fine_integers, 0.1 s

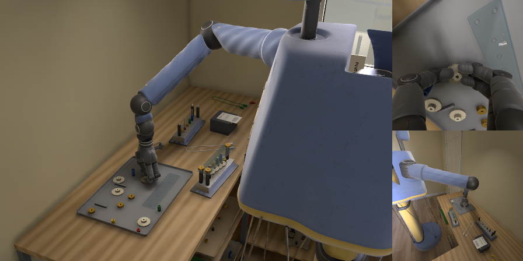R 686 -264 13, 0 0 -100, -82 57 0, 9, tips 0 -19 158, 15 9 159, -15 17 160. Base. Camera -69 1045 1127, 32 -80 -50, -93 -38 1
68629,-26401,1284,14567,-27831,19,928,0,-1871,15823,1517,892,15942,-1517,1722,15978,0,0,0

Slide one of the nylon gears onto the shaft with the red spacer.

68624,-26394,1293,14567,-27827,27,544,0,-1771,15823,1517,892,16042,-1517,1622,15978,-3,-2,-4
